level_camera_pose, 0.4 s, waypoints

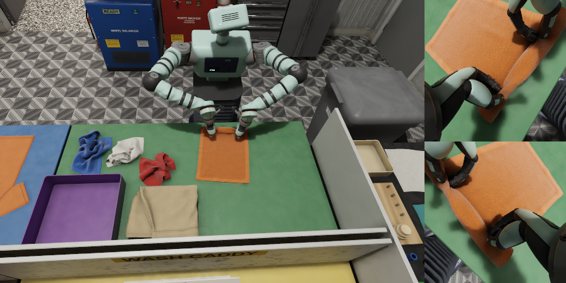R 53 1124 877, 3 82 57, 15 56 -81, 5, tips 13 32 103, 18 48 104, 3 52 104. L 198 1124 876, 3 81 59, 23 -58 78, 5, tips 13 -33 102, 18 -49 104, 3 -52 104. Base. Camera 1953, 4 81 58, 100 -5 0
R513781469503582557515556419005t500500500i500500500m500500500 L550781469503581559523442578005t500500500i500500500m500500500 B500500500

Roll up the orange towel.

R513781472503582557515556419008t500498501i500501500m500500501 L550781471503581558523443579006t500502501i500502499m500501500
